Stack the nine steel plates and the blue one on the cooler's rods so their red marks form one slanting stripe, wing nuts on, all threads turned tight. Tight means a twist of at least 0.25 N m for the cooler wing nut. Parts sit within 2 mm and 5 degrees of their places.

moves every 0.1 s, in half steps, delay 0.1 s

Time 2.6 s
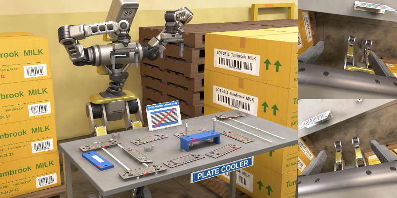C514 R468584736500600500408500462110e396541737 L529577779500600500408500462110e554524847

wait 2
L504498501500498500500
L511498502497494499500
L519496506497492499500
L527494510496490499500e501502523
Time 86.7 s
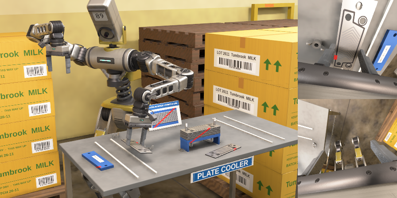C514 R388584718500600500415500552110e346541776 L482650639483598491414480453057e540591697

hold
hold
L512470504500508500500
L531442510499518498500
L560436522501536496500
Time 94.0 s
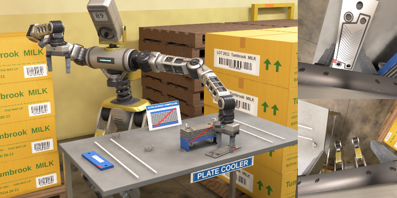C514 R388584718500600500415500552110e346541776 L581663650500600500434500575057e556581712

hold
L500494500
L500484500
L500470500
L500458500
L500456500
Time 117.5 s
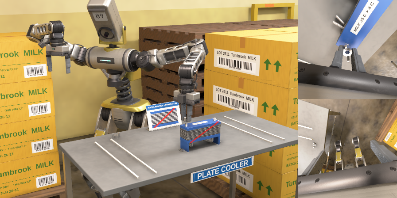C514 R388584718500600500415500552110e346541776 L538629654500600500572500431020e559559722

L500504500500494500500
L498508501500488500500
L498510501500486500500
L500512500500486500500
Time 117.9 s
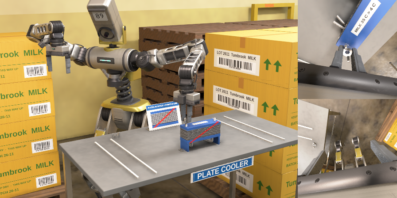C514 R388584718500600500415500552110e346541776 L538630655500600500576500435020e559559722

L500512500500486500500
L500510500500488500500
L500508500
L500506500500506500500
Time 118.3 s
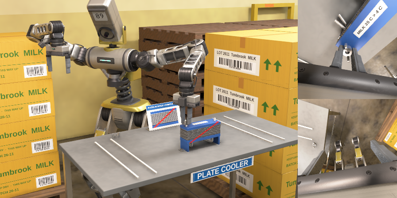C514 R388584718500600500415500552110e346541776 L538633655500600500582500443020e559560721

L500502500500546500500
L500504500500588500500
L500504500500606500500
L500504500500608500500
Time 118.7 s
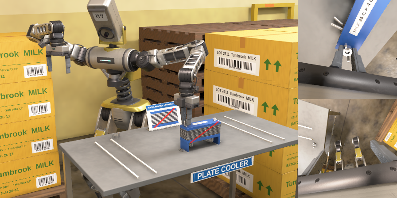C514 R388584718500600500415500552110e346541776 L538633654500600500550500413020e559561721

L500504500500608500500
L500504500502610499500
L500504500500610500500
L499504498500610500500
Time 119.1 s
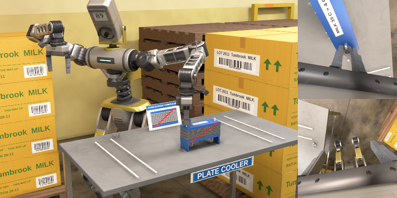C514 R388584718500600500415500552110e346541776 L538633654500600500470500405020e560562721

L499504498500610500500
L499504498500610500500
L499504498500610500500
L499504498500608500500
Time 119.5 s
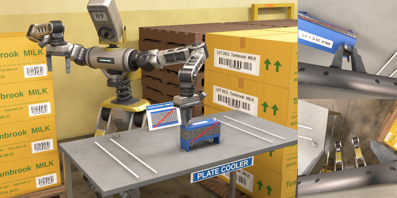C514 R388584718500600500415500552110e346541776 L538633654500600500409500458020e560563721

L499504498500608500500
L499504498500610500500
L499504498500610500500
L497504499500610500500
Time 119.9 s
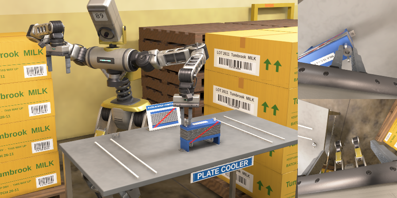C514 R387584718500600500415500552110e346541776 L538633654500600500407500538020e560564721

L498504501500610500500
L498504501500610500500
L498504501500610500500
L498504501500610500500
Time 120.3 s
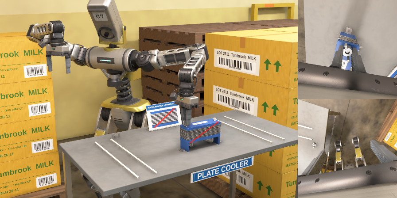C514 R388584718500600500415500552110e346541776 L538633654500600500465500594020e560565722

L498504501500610500500
L498504501500610500500
L500504500500610500500
L500504500500610500500
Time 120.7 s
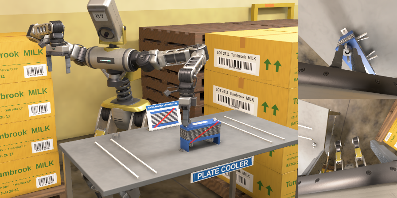C514 R388584718500600500415500552110e346541776 L538633654500600500546500589020e561565722

L500504500500608500500
L500504500500608500500
L500504500500610500500
L500504500500604500500
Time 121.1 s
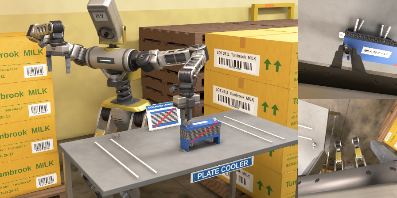C514 R388584718500600500415500552110e346541776 L538634654500600500596500527020e561566722

L500504500500564500500
L500504500500522500535
hold
L500502500
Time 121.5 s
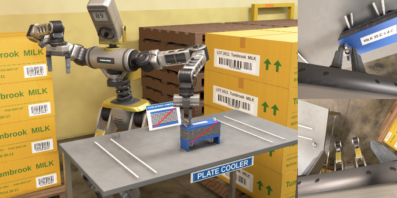C514 R388584718500600500415500552110e346541776 L538634655500600500599500488047e561566722

hold
L500498500500492500500
L500500500500454500500
L500500500500414500500
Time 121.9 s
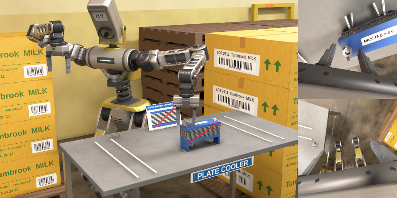C514 R388584718500600500415500552110e346541776 L538634655500600500600500495055e561566722

L500500500500396500500
L499500498500392500500
L499500498500390500500
L500500500500390500500
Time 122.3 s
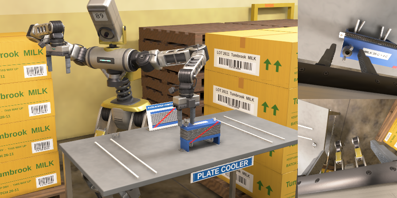C514 R388584718500600500415500552110e346541776 L538634654500600500574500567055e560565722

L500500500500392500500
L500500500500392500500
L500500500500390500500
L500500500500390500500
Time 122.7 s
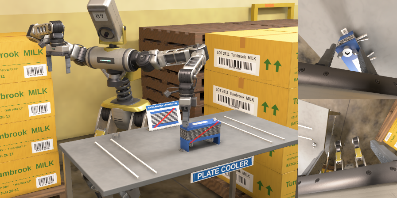C514 R388584718500600500415500552110e346541776 L538634654500600500501500600055e560564722

L500500500500392500500
L500500500500392500500
L500500500500392500500
L500500500500392500500
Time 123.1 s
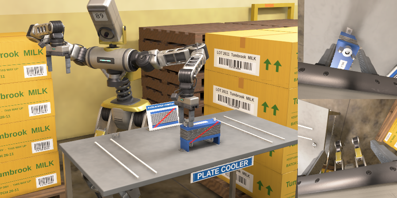C514 R388584718500600500415500552110e346541776 L538634654500600500427500568055e560563721

L500500500500392500500
L500500500500390500500
L500500500500390500500
L500500500500392500500
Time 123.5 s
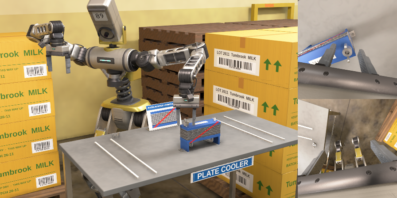C514 R388584718500600500415500552110e346541776 L538634654500600500400500492055e560563721

L500500500500392500500
L500500500500390500500e499500498
L500500500500390500500
L500500500500392500500
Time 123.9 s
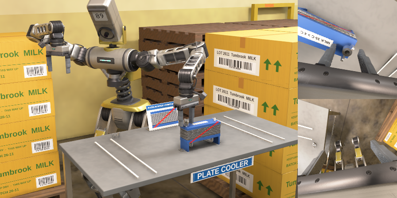C514 R388584718500600500415500552110e346541776 L538634654500600500439500421055e560562721

L500500500500392500500
L500500500500392500500
L500500500500392500500
L500500500500392500500
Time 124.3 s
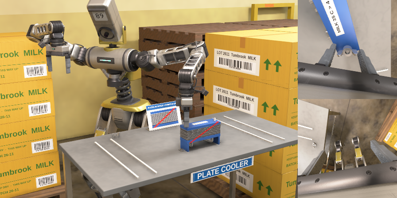C514 R388584718500600500415500552110e346541776 L538634654500600500516500401055e559561721

L500500500500390500500
L500500500500398500500
L500500500500438500500
L500498500500478500500
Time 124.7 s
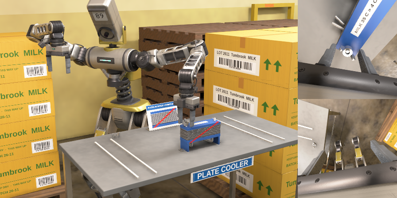C514 R388584718500600500415500552110e346541776 L538634654500600500580501440055e559560721

hold
L500500500
L500500500500502500460
L500498500499500498460
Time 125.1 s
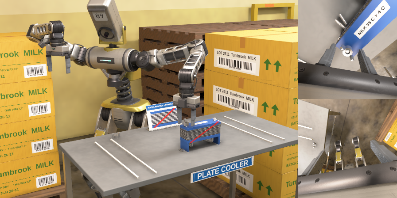C514 R388584718500600500415500552110e346541776 L538634654500600500582501443055e559560721

L500496500499508498464
L500496500500546500500
L500496500500588500500
L500496500500606500500
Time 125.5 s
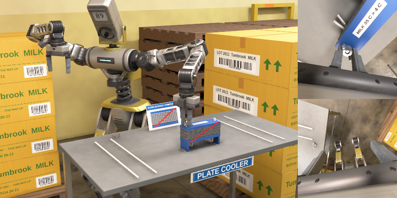C514 R388584718500600500415500552110e346541776 L538634654500600500566500425021e559560721

L500496500500608500500
L500496500500608500500
L500496500500610500500
L500496500500610500500
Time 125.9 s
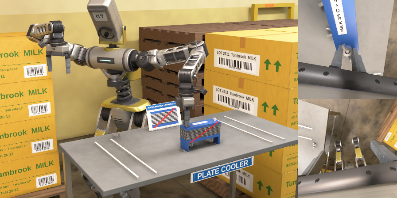C514 R388584718500600500415500552110e346541776 L538634654500600500490500400021e559561721

L500496500500608500500
L500496500500608500500
L500496500500610500500
L500496500500610500500
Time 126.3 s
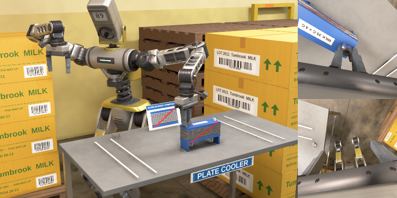C514 R388584718500600500415500552110e346541776 L538634654500600500420500440021e560562722

L500496500500608500500
L500496500500608500500
L500496500500610500500
L500496500500610500500
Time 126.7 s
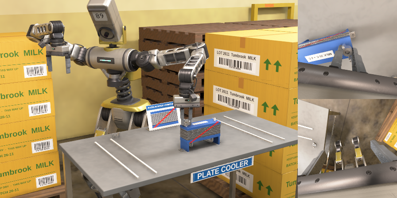C514 R388584718500600500415500552110e346541776 L538634654500600500402500518021e560563722

L500496500500610500500
L500496500500610500500
L500496500500608500500
L500496500500608500500
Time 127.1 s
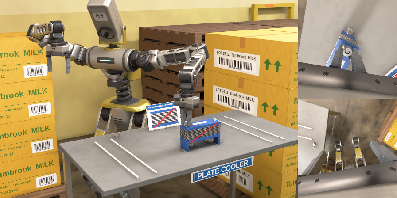C514 R388584718500600500415500552110e346541776 L538634654500600500448500585021e560564722

L500496500500610500500
L500496500500610500500
L500496500499608498500
L500496500500608500500
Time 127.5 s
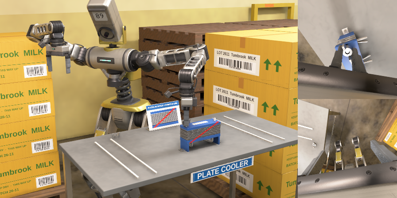C514 R388584718500600500415500552110e346541776 L538634654500600500527500596021e560565722

L500496500500610500500
L500496500500610500500
L500496500500610500500
L500496500500608500500
